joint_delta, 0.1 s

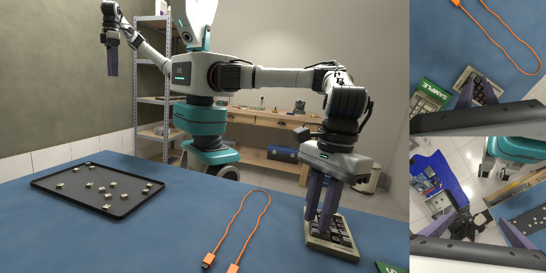R joints 133 40 -101 100 -55 101 -120, 395 -180 325, 0 0 -100, 0 100 0, 128. L joints 85 131 -97 98 92 -79 138, 97 668 41, 0 0 -100, -14 -99 0, 25. Torso joints 379. Camera 536 881 316, -51 -83 -25, -86 51 8

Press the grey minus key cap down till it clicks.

L498501506500502496500481
